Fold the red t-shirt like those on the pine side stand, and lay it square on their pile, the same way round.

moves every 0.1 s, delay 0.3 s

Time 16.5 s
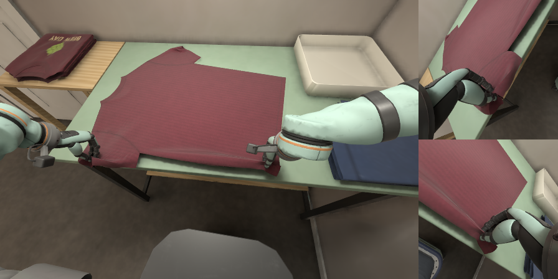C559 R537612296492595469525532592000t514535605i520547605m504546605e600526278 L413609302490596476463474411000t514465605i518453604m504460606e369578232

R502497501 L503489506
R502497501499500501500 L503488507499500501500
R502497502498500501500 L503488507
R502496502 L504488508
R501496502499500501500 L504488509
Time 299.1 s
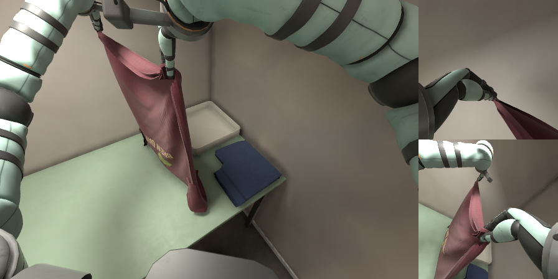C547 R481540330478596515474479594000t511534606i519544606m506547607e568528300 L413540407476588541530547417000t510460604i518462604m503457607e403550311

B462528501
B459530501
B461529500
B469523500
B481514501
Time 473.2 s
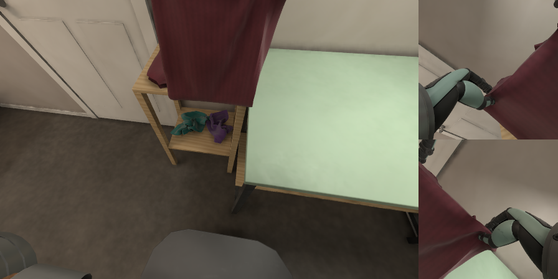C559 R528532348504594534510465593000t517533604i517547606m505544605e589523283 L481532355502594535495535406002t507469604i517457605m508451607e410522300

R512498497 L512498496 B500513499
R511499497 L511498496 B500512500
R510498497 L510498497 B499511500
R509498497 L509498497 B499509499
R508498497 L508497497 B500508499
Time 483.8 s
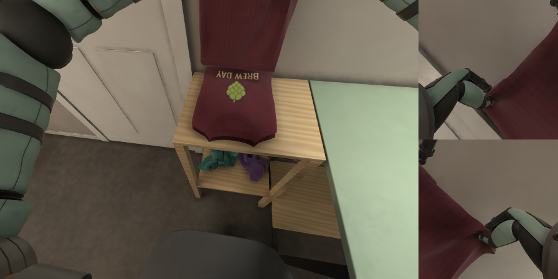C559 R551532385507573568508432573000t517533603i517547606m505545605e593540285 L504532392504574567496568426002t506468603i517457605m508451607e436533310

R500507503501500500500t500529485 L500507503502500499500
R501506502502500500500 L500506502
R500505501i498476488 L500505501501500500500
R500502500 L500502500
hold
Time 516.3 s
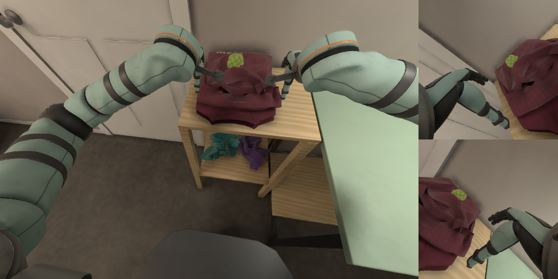C559 R549581345505597525519474595081t513490603i518589604m503589606e608557275 L491581353502597525491525404081t512511603i518411604m503410606e420574305

R501500504489500502500 L500500504489500501500
R500501503489500502500 L500501503489500501500
R500502503490500502500 L501501502490500501500
R500502502491500502500 L501502502491500501500
R501502501492500501500 L500502501492500501500
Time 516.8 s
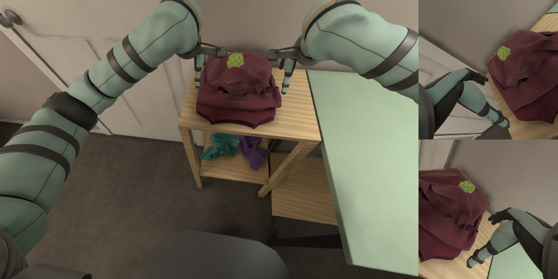C559 R550582347500600501519499598081t513490603i518589604m503589606e604554279 L491582356500600501491501400081t512511603i518411604m503410606e425569308

R500501501494500501500 L500501500493500500500
R499499500497500501500
hold
hold
hold
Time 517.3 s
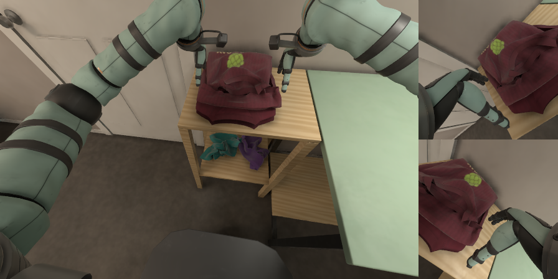C559 R550584348497599484519517597081t513490603i518589604m503589606e600552281 L491584357499599483491483402081t512511603i518411604m503410606e429566309

R500501500 L501501500
R500503502 L503503502500500501500
R499504503 L503504502
R499504502 L503504502
R499504502500500499500 L503505502
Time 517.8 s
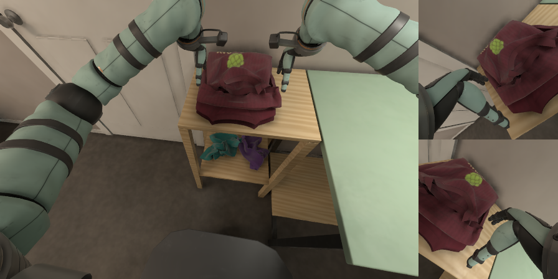C559 R550585349496598483519517597081t513490603i518589604m503589606e600552282 L492585357499599483491483402081t512511603i518411604m503410606e429566309

R498505502 L504505501
R498505502 L503505501
R499506502 L502506501
R500507501 L502507500
R500507500 L502507500
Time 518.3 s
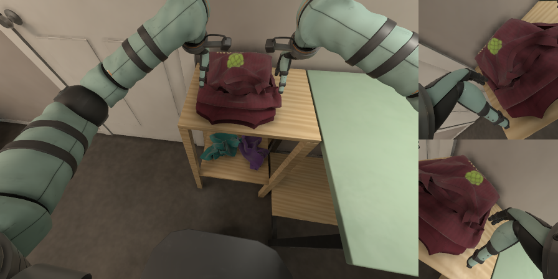C559 R549588351497598483519517597081t513490603i518589604m503589606e598554283 L494588359498598483491482402081t512511603i518411604m503410606e432568309

R499508499 L501508499
R499509499 L500509498
R499510498 L500511498
R500511497 L499512498
R500511498 L499510497
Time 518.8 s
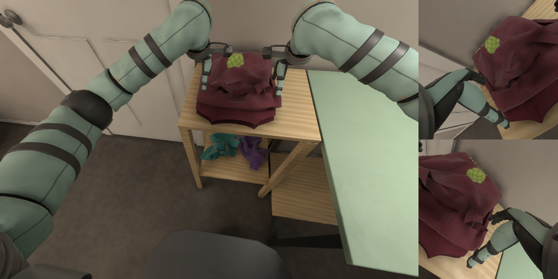C559 R549593352497598483519517597081t513490603i518589604m503589606e597557283 L495593360498598483491483402081t512511603i518411604m503410606e433571309

R499509497 L499508497
R499505495 L499505496
R499501494 L499502494500499500500
R498500490 L498500490
R498500487 L497499486500500500500
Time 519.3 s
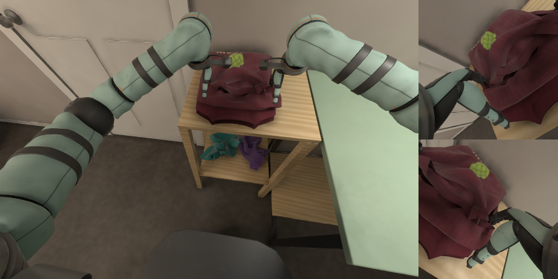C559 R549599351497598483519517597081t513490603i518589604m503589606e598561282 L495599359498598483491483402081t512511603i518411604m503410606e432574307

R498499485 L497499484
R497499484 L497499484
R497500484 L497500485
R497501485 L497501486
R498501487 L497502486
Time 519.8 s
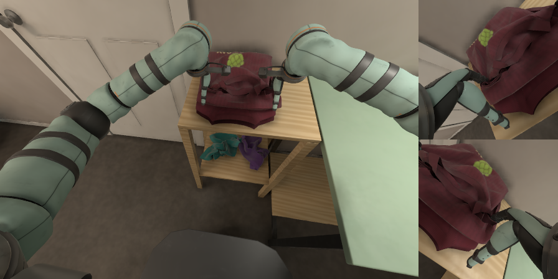C559 R548600346497599483519517597081t513490603i518589604m503589606e600561280 L494601354498599483491483402081t512511603i518411604m503410606e428576306

R498502487 L498502486
R497503486 L498502487
R497503487 L498502487e497507497
R498502487 L497503487
R498502487 L497503487
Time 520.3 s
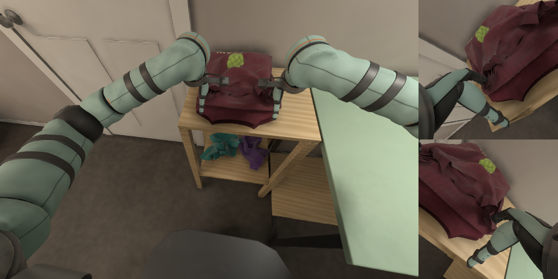C559 R547602338497599483519517597081t513490603i518589604m503589606e604561278 L493602346498599483491483402081t512511603i518411604m503410606e424577305

R497502487 L498502487
R497502487 L498502487
R498502487 L497502487
R498501487 L497501487
R497500487 L498500487
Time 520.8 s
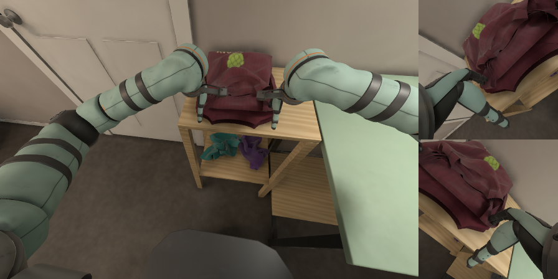C559 R545604331497599483519517597081t513490603i518589604m503590606e606562276 L491604339498599483491483402081t512511603i518411604m503410605e421579303

R497500486 L498499486
R498500486 L497499486
R498499486 L497500486
R497499487 L498499487
R497499488 L498499488e498502498
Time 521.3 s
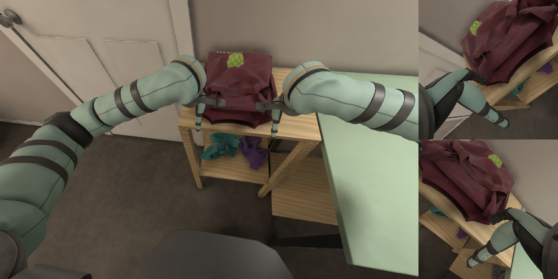C559 R544605324497599483519517597081t513490603i518589604m503590606e608562274 L490606332498599483491483402081t512511603i518411604m503410605e418579302

R498499489 L498499489e499503498
R498499490 L499499490
R499498492 L499498491
R499497493 L498497493
R499495494 L499495494
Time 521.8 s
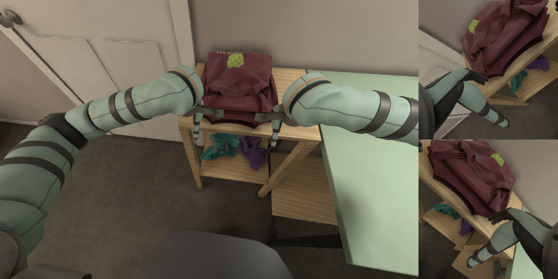C559 R543606318497599483519517597081t513490603i518589604m503590606e609561273 L489606326498599483491483402081t512511603i518411604m503410605e416579301

R498493494 L499493494
R499491495 L499491495
R499490496 L499490496
R499490496 L500490496
R499490497 L500490497
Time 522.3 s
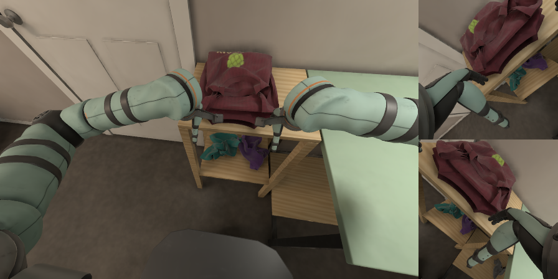C559 R542604314497598483519517597081t513490603i518589604m503590606e610559273 L488605322498598483491483402081t512511603i518411604m503410605e415577302

R499491497 L499490498
R500491498 L499491497
R500494498 L500494498
hold
hold
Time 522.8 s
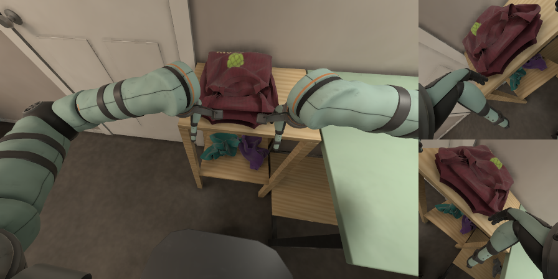C559 R542600313497598483519517597081t513490603i518589604m503590606e610556274 L488600321498598483491483402081t512511603i518411604m503410605e414572304

hold
R499494501500499500500 L501494501500502500500
R499490503500498500500 L503490502500503500500
R499489505500497501500 L504488504500504500500e506501502
R499488506501496501500 L505487505500504499500
R499487507501496500500 L506487505500505499500
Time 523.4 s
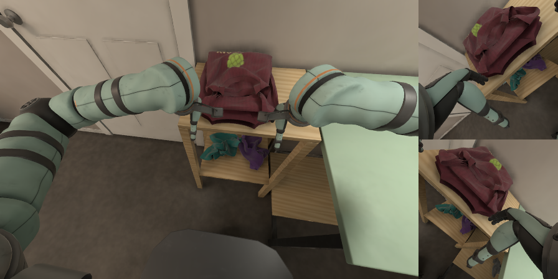C559 R542599313497598483519518597081t513490603i518589604m503590606e610554274 L488599321498598483491482402081t512511603i518411604m503410605e415570304

R498487508500495500500 L506487506500505500500
R497488508500495500500 L507489507501506500500
R497490509500495500500 L508490508501506500500
R496492511500494500500 L508493509500506500500
R496494512500494500500 L508496510500506500500
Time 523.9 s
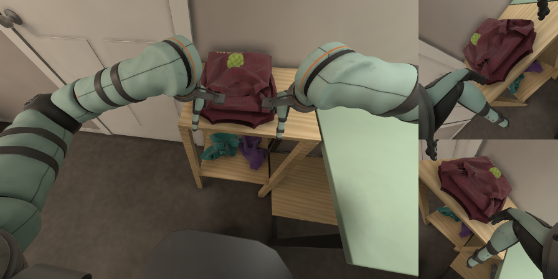C559 R541592317498598483511517598081t513490603i518589604m503590606e609552274 L491592324497598482482482403081t512511603i518411604m503410605e418569306

R495496514501494500500e492511506 L509498511500507499500e513514499
R494497516501493500500 L510499512500507499500e515516499
R493497516500492500500 L510499513501507500500
R492497517500493500500 L510498513501507500500
R492497516501494500500 L510498512500507500500
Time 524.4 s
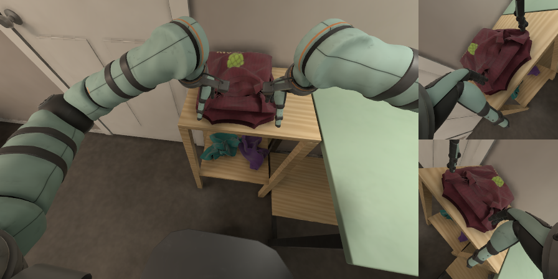C559 R539589324500598483500517598081t513490603i518589604m503590606e606554277 L496589331495598483470482406081t512511603i518411604m503410605e423572307

R492497514501494500500 L510499512500506500500
R493498512501495500500 L509498510501505500500
R494500510501496500500 L508499507501504499500
R495503508500496500500 L506502506501503499500
R496506506500497500500 L505505505501503500500
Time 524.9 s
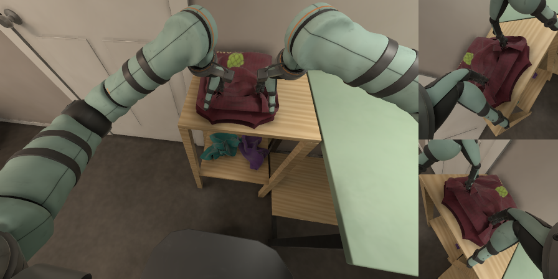C559 R535588334502598482487518598081t513490603i518589604m503590606e600557281 L502589338492598483458482411081t512511603i518411604m503410605e431575307

R496509505501498500500 L505507504500503500500
R497510504501498500500 L505508502500502500500e509511496
R497510503 L504508502
R498509502500499500500 L503507501501501500500
R499505500 L501504500
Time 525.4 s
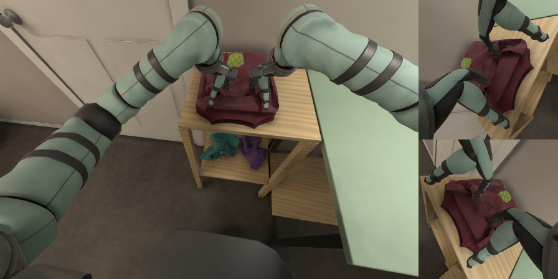C559 R533591339504598483481517597081t513490603i518589604m503590606e596560283 L505592342492598484452482414081t512511603i518411604m503410605e435578306

hold
hold
hold
hold
R500499502 L502499501
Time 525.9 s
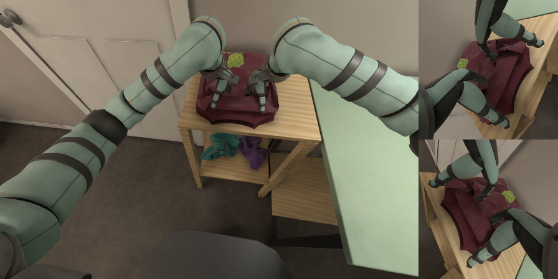C559 R532595340504598483479517596081t513490603i518589604m503590606e595563283 L507596343491599485450483415081t512511603i518411604m503410605e437581305

R501500505 L504499503
R501501506 L504500504
R501502505 L503501504
R501503503 L502502502
R500504501 L501504499
R499507499 L500507498
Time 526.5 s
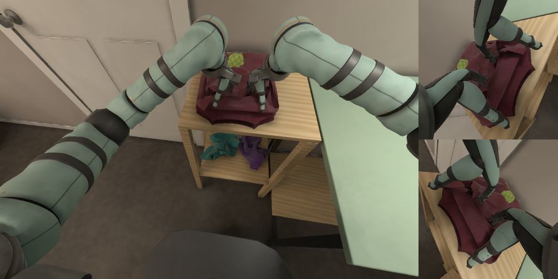C559 R532596342504598483479517596081t513490603i518589604m503590606e594563283 L508596345491598485450483415081t512511603i518411604m503410605e439581305

R500509498500499501500 L499510499
R500509499 L500510499
R500509499 L500508499
R499506497 L499506497
R499502495 L499503495
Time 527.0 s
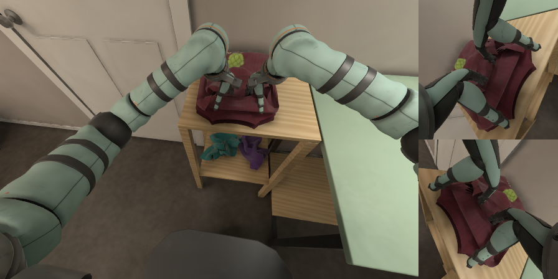C559 R532600343503598483478517596081t513490603i518589604m503590606e594566283 L509600346491599485450483415081t512511603i518411604m503410605e439583304

R499501492 L498501492
R499501488 L497500488
R499500485 L496500485
R499499483 L496500483499500500500
R499500483 L495499484
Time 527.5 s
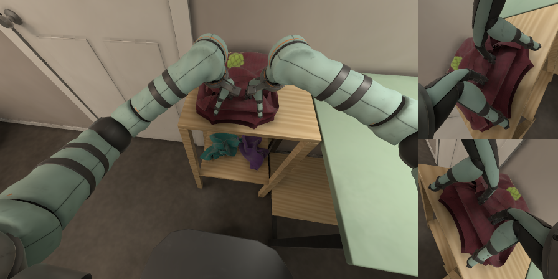C559 R532604342503598483478517596081t513490603i518589604m503590606e595568282 L509604344491599485450483415081t512511603i518411604m503410605e438586303

R500500485 L495499485
R500500486 L495500486
R501501486 L495501487e495507496
R502501486 L494501487e495507495
R503500486 L493500487
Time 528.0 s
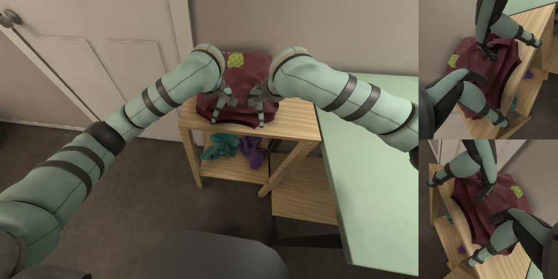C559 R532605334503599483478517596081t513490603i518589604m503590606e599569279 L506605336491598485450483415081t512511603i518411604m503410605e434588302

R503499487 L493499488
R504500488e505505495 L492500489
R505500488 L491500490
R506499489 L491499490
R507499490 L490498491
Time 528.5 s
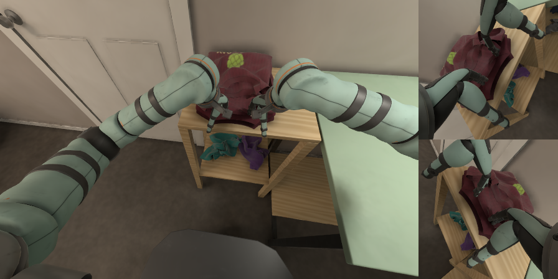C559 R533606326503599483478517596081t513490603i518589604m503590606e603569277 L503606329491598485450483415081t512511603i518411604m503410605e430590300

R508499489 L489499491
R508499490 L489499492
R507499491 L490498493
R506498493 L491498494
R505498494 L493498494
